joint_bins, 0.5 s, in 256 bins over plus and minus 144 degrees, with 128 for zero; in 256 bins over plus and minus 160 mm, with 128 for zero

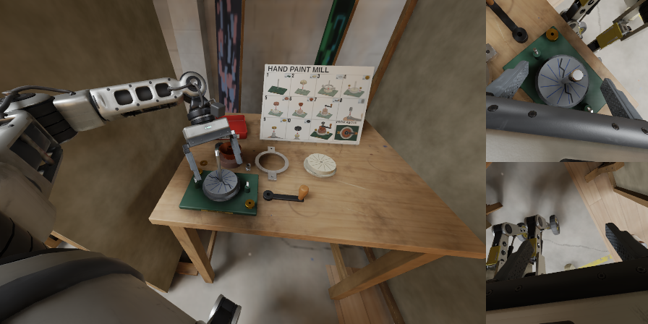R joints 17 131 -22 131 121 -66 20, 269 -380 155, 0 0 -100, 0 -100 0, 110. L joints 83 64 -83 100 -58 90 -88, 375 226 107, -33 -47 -82, -82 57 0, 110. Torso joints 373. Base. Head 25 42. Camera 116 35 412, 67 31 -67, 42 -91 0

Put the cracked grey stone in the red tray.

128 128 128 128 128 128 128 255 127 128 128 128 127 127 127 255 128 128 128 128 128 128
